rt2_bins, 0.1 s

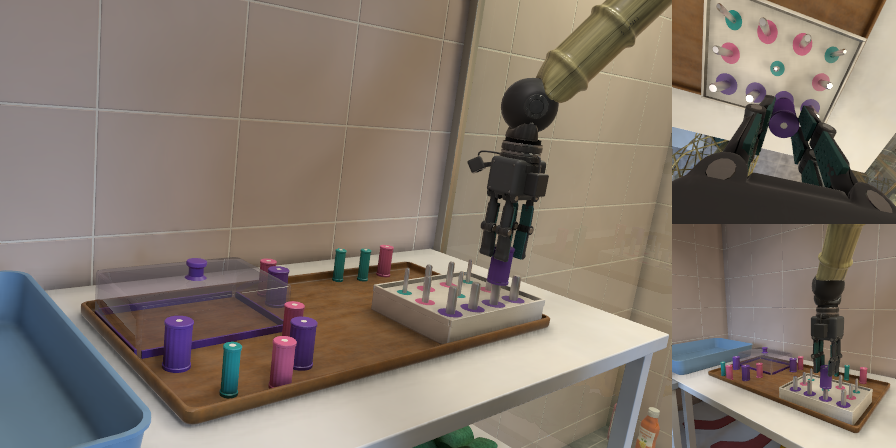R 576 -329 146, 1 0 -100, -12 -99 0, 33. Camera 96 612 372, 66 -72 -21, -72 -69 11

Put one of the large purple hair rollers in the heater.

0 128 128 124 128 128 128 200
